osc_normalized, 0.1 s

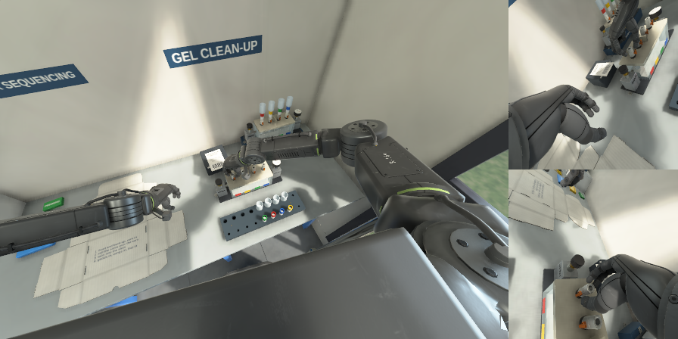R 513 -22 930, 0 0 -100, 56 83 0, 22, tips 12 22 105, 20 57 106, 5 57 105, -8 34 56, -18 33 50. L 417 195 983, 0 0 -100, -95 30 0, 28, tips 13 -19 105, 20 -60 106, 5 -60 105, -8 -34 55, -18 -33 50. Base. Head -14 56. Camera 123 -16 1532, 54 -14 -83, -24 -97 0

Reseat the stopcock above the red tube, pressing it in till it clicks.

[0.001, 0.002, 0.001, 0.000, 0.000, 0.000, 0.69, -0.003, 0.008, 0.000, 0.000, -0.006, 0.003, 0.000, -0.007, 0.000, 0.000, 0.000, 0.000, 0.000, 0.000, 0.000, 0.000, 0.000, 0.000, 0.000, 0.000, 0.000, 0.31, 0.000, 0.000, 0.000, 0.000, 0.000, 0.000, 0.000, 0.000, 0.000, 0.000, 0.000, 0.000, 0.000, 0.000, 0.000, 0.000, 0.000, 0.000, 0.000, 0.000]
